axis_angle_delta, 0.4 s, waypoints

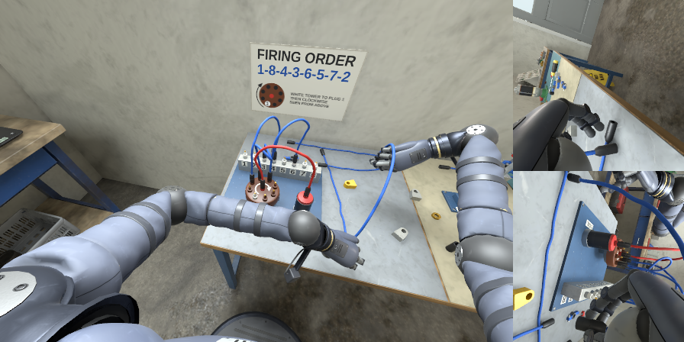R 674 -257 180, 61 48 -63, -70 69 -15, 10, tips 15 31 124, 24 55 126, 6 56 125, -10 43 56, -22 42 51. L 383 -153 66, 45 -14 -88, 29 96 0, 57, tips 14 -11 125, 23 -83 126, 6 -83 125, -10 -40 66, -21 -39 59. Base. Camera 127 19 638, 65 16 -74, 24 -97 0

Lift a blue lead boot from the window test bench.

right position: 0.0 0.0 0.0; gripper: 0.0; thumb: 0.2 1.9 -0.6; index: -0.3 -1.1 -0.4; middle: 0.0 -0.8 -0.4; ring: 0.0 0.0 0.0; little: 0.0 0.0 0.0
left position: -0.1 0.1 0.2; rotation: 0.22 0.98 0.00 1.1; gripper: 5.7; thumb: 0.0 0.0 0.0; index: 0.0 0.0 0.0; middle: 0.0 0.0 0.0; ring: 0.0 0.0 0.0; little: 0.0 0.0 0.0
base: 0.0 0.0 0.0
